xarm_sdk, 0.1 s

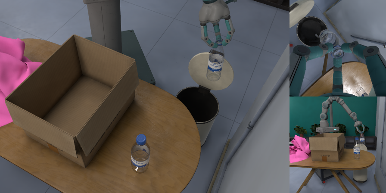R 514 380 816, 34 27 -90, 89 -39 22, 22, tips 0 -22 179, 17 10 178, -18 10 179. Camera 1235 -194 1582, -56 20 -80, 30 95 4
arm.set_servo_cartesian([513.6, 379.6, 815.9, 166.0, -22.1, 71.5])
arm.set_gripper_position(102)
arm.move_thumb(0.0, -21.9, 178.7)
arm.move_index(17.0, 9.7, 178.2)
arm.move_middle(-18.2, 10.4, 178.6)

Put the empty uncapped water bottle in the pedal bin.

arm.set_servo_cartesian([507.2, 393.6, 771.7, 165.8, -22.6, 72.1])
arm.set_gripper_position(32)
arm.move_thumb(0.0, -13.9, 175.2)
arm.move_index(9.9, 4.7, 175.0)
arm.move_middle(-8.2, 3.5, 172.6)
